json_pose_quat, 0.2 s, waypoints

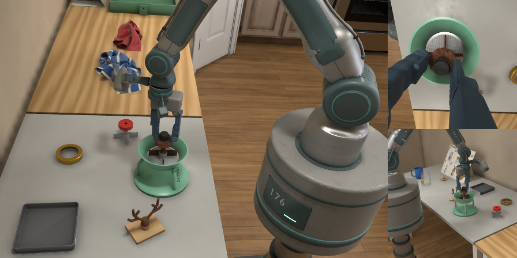R 304 -381 175, 1 0 -100, 67 -74 0, 40. Base. Camera 870 352 920, -55 -57 -61, -77 63 10
{"arm": {"position": [0.304, -0.381, 0.175], "rotation": [0.000, -0.933, -0.359, -0.003], "gripper": 0.040}, "base": [0.000, 0.000, 0.000]}

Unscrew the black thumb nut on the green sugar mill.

{"arm": {"position": [0.295, -0.385, 0.176], "rotation": [-0.002, -0.994, -0.105, -0.001]}}
